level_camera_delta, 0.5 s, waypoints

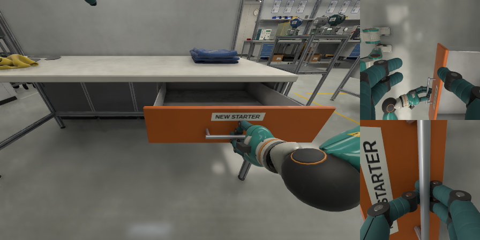R 175 248 314, -1 42 91, 2 91 -42, 0, tips 0 1 140, 12 1 144, -12 1 144. L -134 -58 223, 1 100 5, 0 -5 100, 50, tips 0 34 146, 12 -33 147, -12 -33 147. Base. Head 0 32. Camera 932, 0 53 85, 100 0 0

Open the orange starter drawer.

R501500485499500501500t500517487i500483491m500484490 L500500500t500500500i500501500m500500500 B500500500
